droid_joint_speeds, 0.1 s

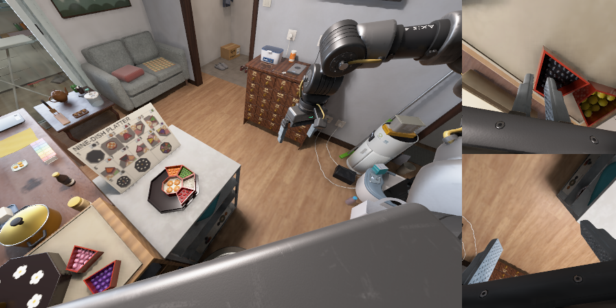R joints 121 49 -119 120 -76 15 158, 454 -343 364, 0 0 -100, 0 100 0, 110. L joints 58 90 -127 35 -34 50 132, 94 900 179, 0 0 -100, -93 37 0, 17. Torso joints 823. Base. Head -14 52. Camera 123 -18 771, 60 -15 -79, -24 -97 0

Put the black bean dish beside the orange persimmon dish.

[0.00, 0.00, 0.00, 0.00, 0.00, 0.00, 0.00, 0.00, -0.71, -0.15, -0.27, 0.06, 1.54, 0.13, 1.33, 0.85, 0.000, 0.000, 0.000, 0.00, 0.00, 0.00]
